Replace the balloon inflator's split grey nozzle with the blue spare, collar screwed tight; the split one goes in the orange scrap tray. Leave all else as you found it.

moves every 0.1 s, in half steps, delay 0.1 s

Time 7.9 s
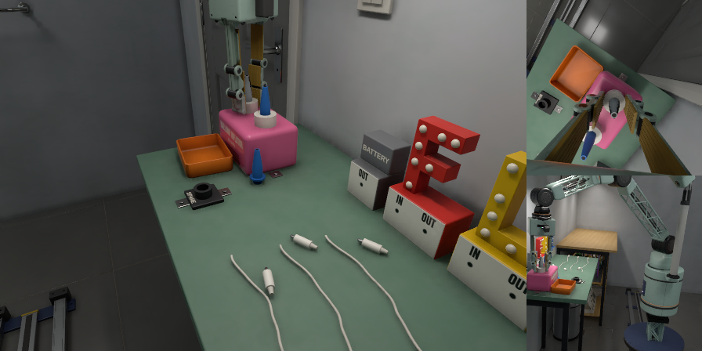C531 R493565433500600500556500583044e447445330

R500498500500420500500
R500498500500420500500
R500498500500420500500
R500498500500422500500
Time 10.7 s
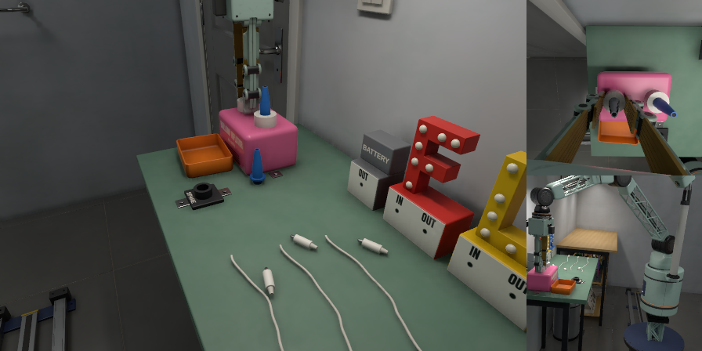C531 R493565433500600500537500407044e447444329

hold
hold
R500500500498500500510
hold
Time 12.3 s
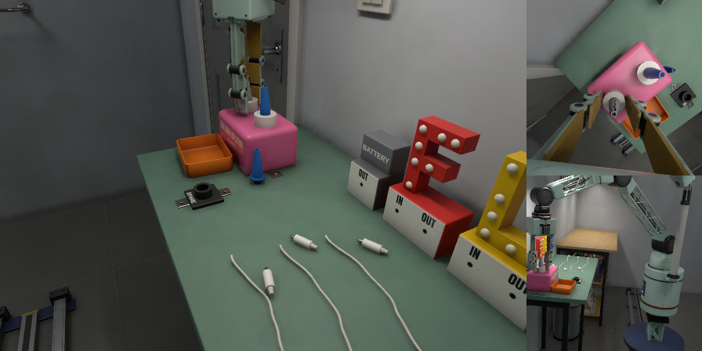C531 R493564433500600500453500412054e447445330

R500500500500582500500
R500502500500582500500
R500500500500580500500
R500500500500582500500
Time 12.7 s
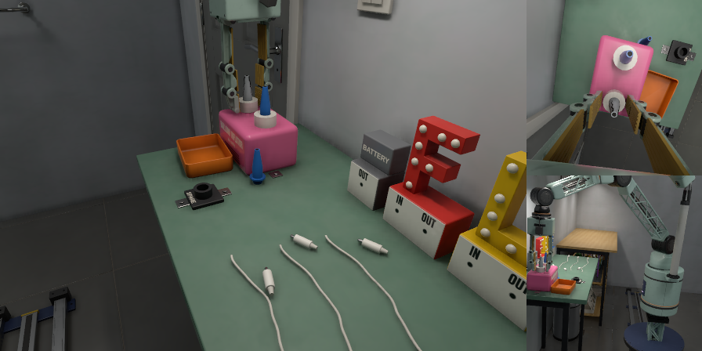C531 R493565433500600500411500454054e447444329

R500500500500582500500
R500500500500582500500
R500500500500582500500
R500500500500582500500
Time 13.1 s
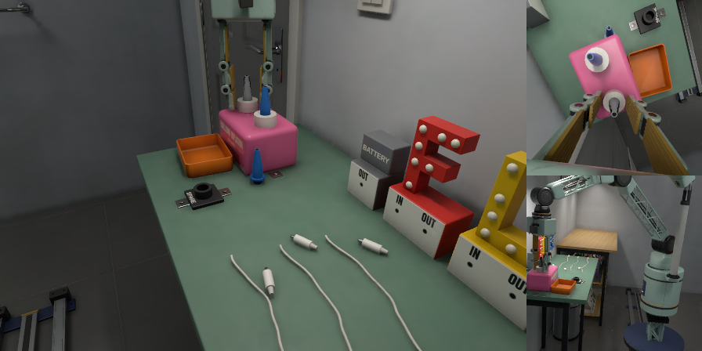C531 R493564433500600500401500514054e447444329

R500502500498580500500
R500500500500582500500
R500500500500582500500
R500498498500582500500
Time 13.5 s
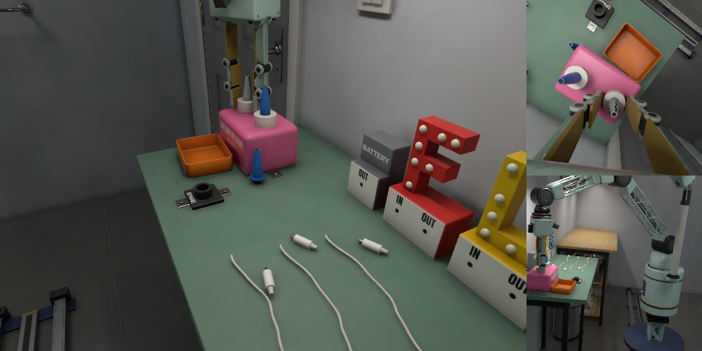C531 R493565433500600500426500568054e447444330

R500500500500582500500
R500500500500580500500
R500500500500582500500
R500500500500582500500
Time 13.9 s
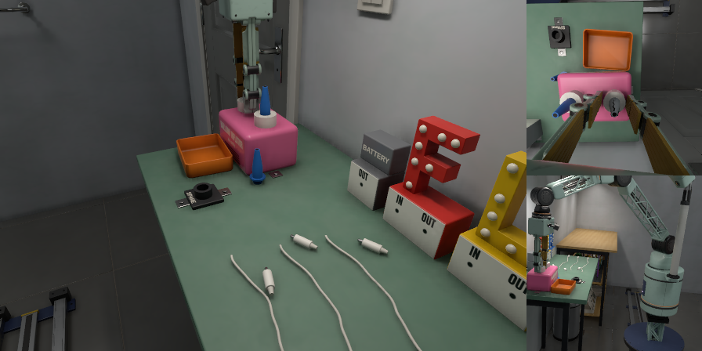C531 R493564433500600500478500597054e447444330

R500500500500582500500
R500500500500580500500
R500500502500582500500
R500500502500582500500
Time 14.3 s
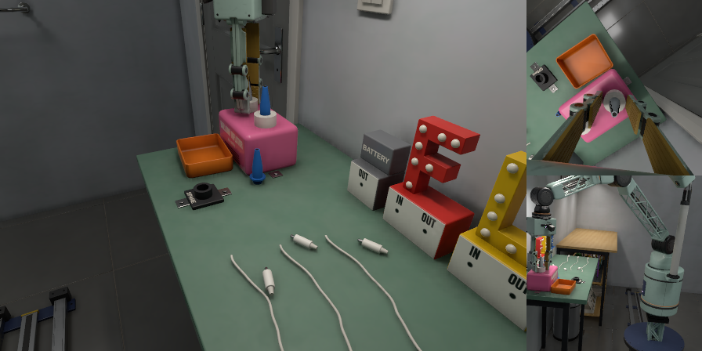C531 R493564433500600500538500593054e447445330

R500500500500582500500
R500500500500582500500
R500500500502578500500
R500500500500564500500
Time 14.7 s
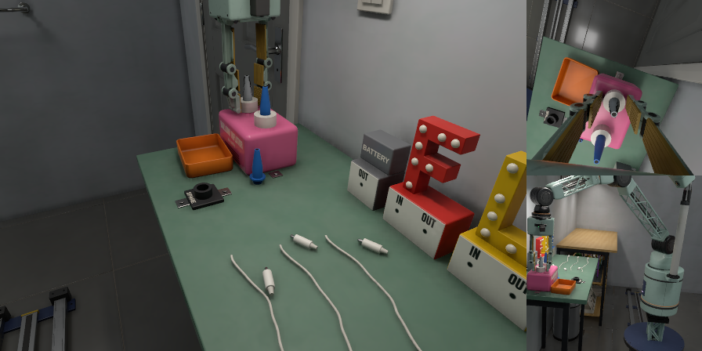C531 R493564433500600500584500554054e447445330

R500500498500546500482
R500500500500526500500
hold
hold
